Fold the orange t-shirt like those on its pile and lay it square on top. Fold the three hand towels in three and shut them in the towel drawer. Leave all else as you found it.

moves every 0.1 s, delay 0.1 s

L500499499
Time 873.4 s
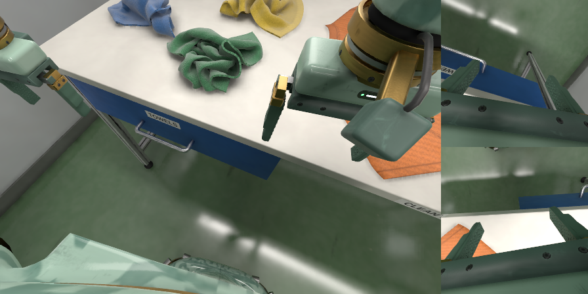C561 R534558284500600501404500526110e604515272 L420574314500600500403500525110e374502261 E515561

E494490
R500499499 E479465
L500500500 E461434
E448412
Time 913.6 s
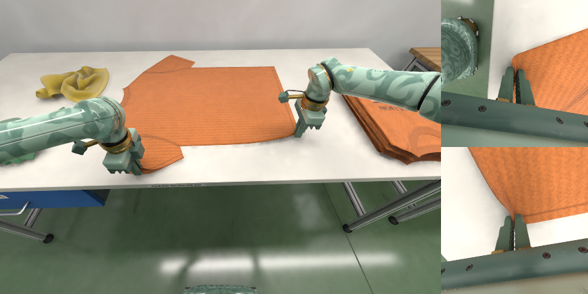C552 R569622359500600500500500600005e601545298 L440623321500600500500500600006e383558278 E500552

hold
R500502499500500500496 L500502499500500500500
R500502499500500500497
hold
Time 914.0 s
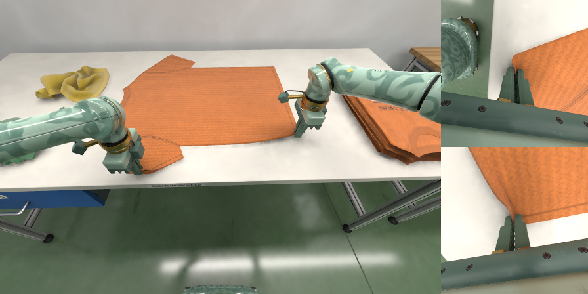C552 R569622359500600500500500600004e602545298 L440623321500600500500500600004e383558278 E500552

R500502499499500500508 L500502499499500500508
hold
hold
hold
R500502500500500500490 L500502499500500500490
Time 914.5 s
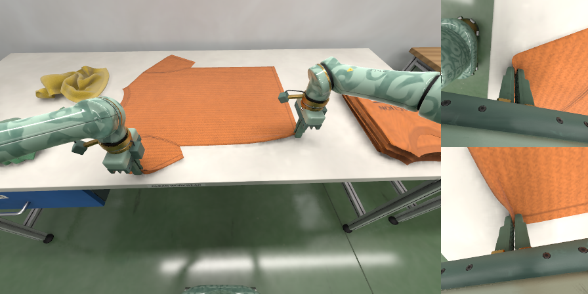C552 R569622359500600500500500600005e601545298 L440623321500600500500500600004e383558278 E500552

hold
hold
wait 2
R501500493 L500499493
R501498487 L500495487
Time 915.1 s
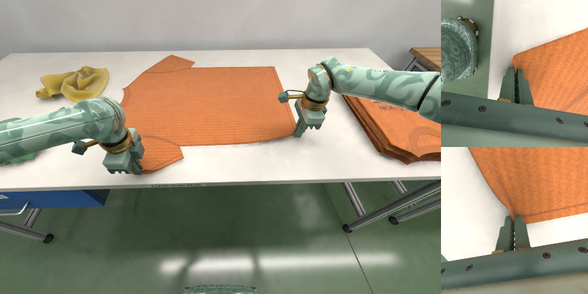C552 R569622359500600500500500600004e602545298 L440623321500600500500500600003e383558277 E500552

R500495482 L500491483
R500493479 L500489481
R500492477 L499489479
R500492477 L499488479
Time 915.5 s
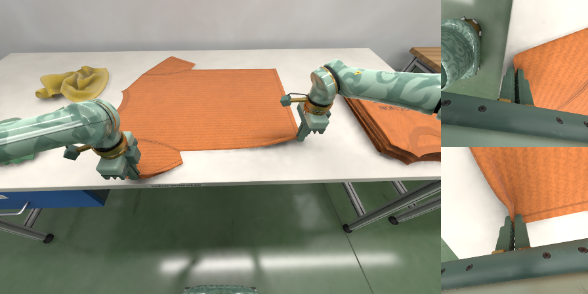C552 R569620351500600500500500600004e609542293 L440619314500600500500500600003e380556273 E500552

R500492478 L500488479
R500492478 L500488480
R501493481 L500490482
R500494485 L500493486
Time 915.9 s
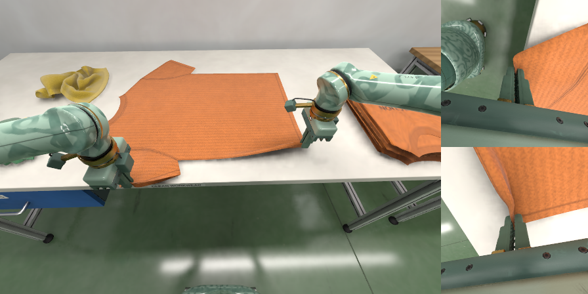C552 R569616342500600500500500600004e615540289 L440614306500600500500500600003e377553270 E500552

R500497491 L500496492
hold
hold
hold
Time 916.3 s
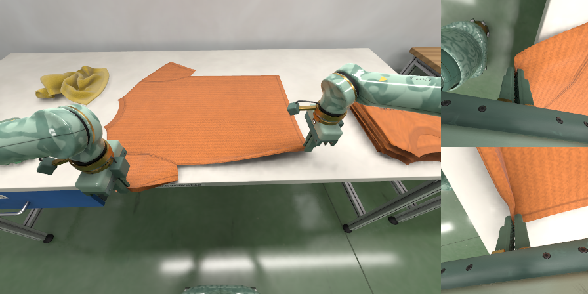C552 R569615339500600500500500600004e616540288 L440613303500600500500500600003e376552269 E500552

hold
B493500500
B479500500
B464500500
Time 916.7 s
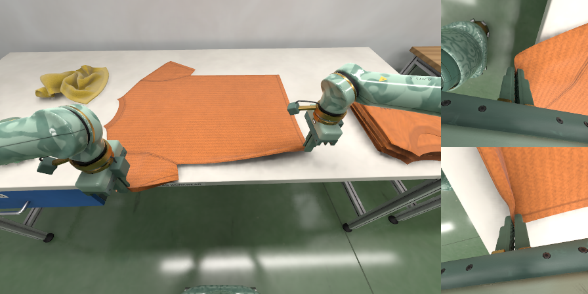C552 R569616338500600499500501600004e616539286 L440613302500600499500501600003e376552268 E500552

B454500500
B449500501
B452500501
B461500500
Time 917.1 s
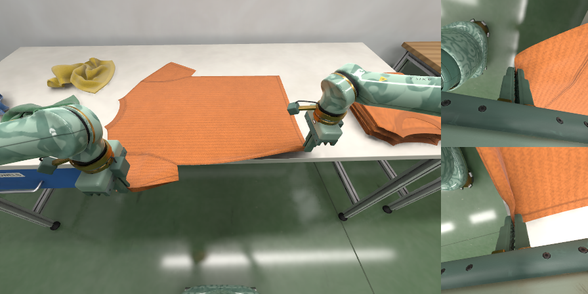C552 R569615339500600500500500600004e616540288 L440613303500600500500500600003e376552270 E500552

B476500500
hold
hold
hold
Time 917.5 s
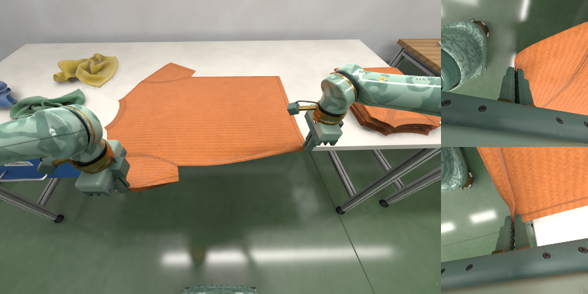C552 R569616339500600500500500600004e616540287 L440613303500600500500500600003e376552269 E500552

hold
hold
hold
hold
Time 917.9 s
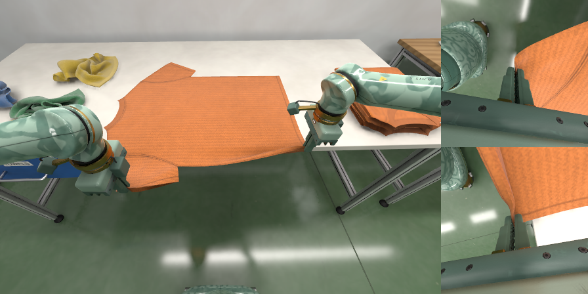C552 R569615339500600500500500600004e616540288 L440613303500600500500500600003e376552269 E500552

hold
hold
hold
hold
R500497503 L500488504
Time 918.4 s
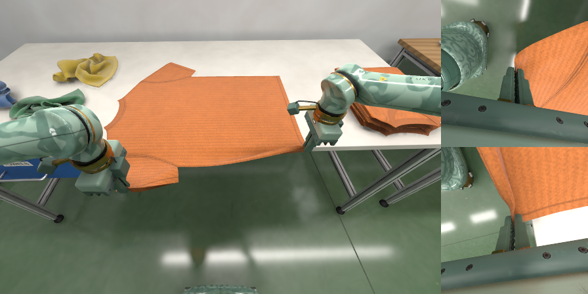C552 R569615339500600500500500600004e616540288 L440613303500600500500500600003e376552269 E500552

R500494506 L499476509
R500492507 L500471512500501501500
R500493506 L500473513
R500493506 L500474514
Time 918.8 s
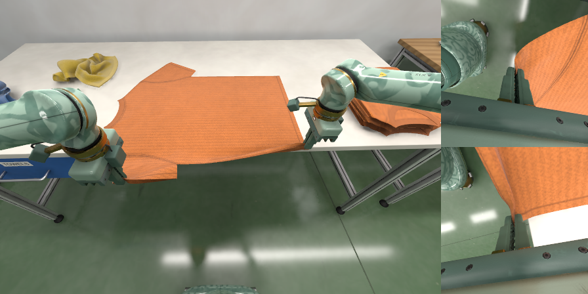C552 R569613341500600500500500600004e615539289 L440604307500600500501500600003e377547272 E500552

R500493506 L500475516
R500493507 L500476518
R500494507 L501477519
R500495507 L501479521
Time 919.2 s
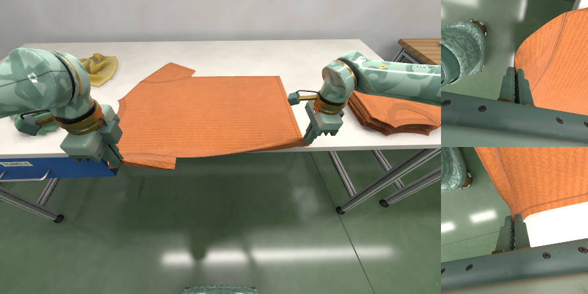C552 R569611344500600500500500600004e613537290 L440593314500600500501500600003e380542276 E500552

R500495507 L500480522
R500495507 L500481524
R500495508 L501482526
R500496508 L501485527
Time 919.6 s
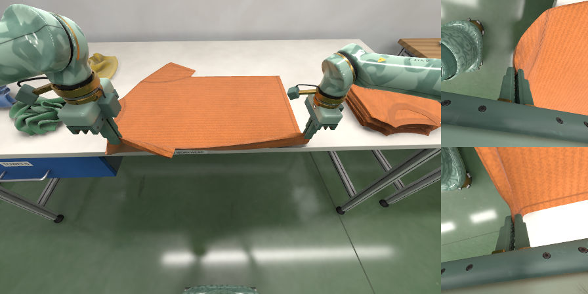C552 R569609347500600500500500600004e611537292 L440585324500600500500500600003e384538282 E500552

R500496508 L500487527
R500497508 L500488528
R500497509 L501489529
R500498509 L501491530
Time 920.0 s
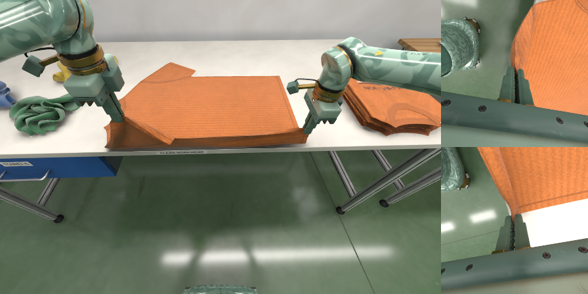C552 R569608351500600500500500600004e609536293 L440579336500600499501501600003e390536288 E500552

R500498509 L500493531
R500498509 L500495531
R500499508 L500497529
R500499505 L501499519
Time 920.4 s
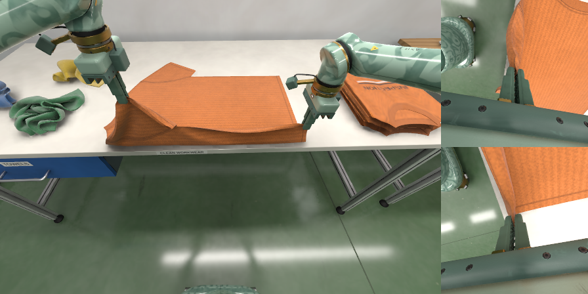C552 R569607355500600500500500600004e606536295 L440577349500600499501501600003e398535294 E500552

hold
hold
hold
hold
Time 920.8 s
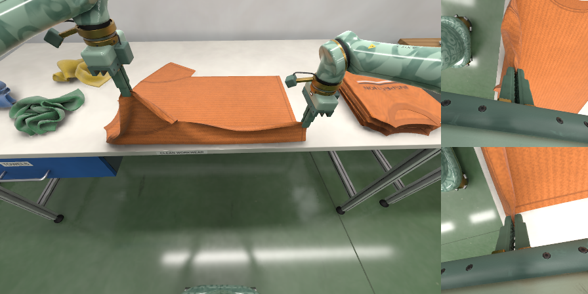C552 R569607356500600500500500600004e606537296 L440577353500600500501500600003e399535295 E500552

hold
hold
hold
hold
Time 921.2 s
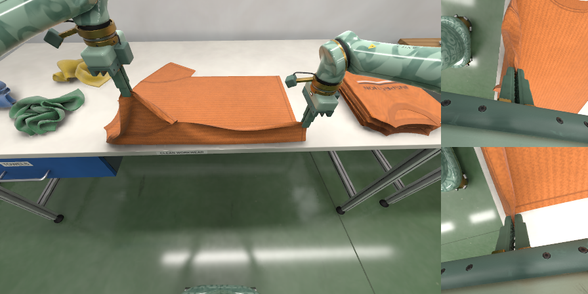C552 R569607356500600500500500600004e606536296 L440577353500600500501500600003e399535295 E500552

hold
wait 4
L500499499
R500500498 L500499498 B501500500
R500500496 L500499497 B503500500
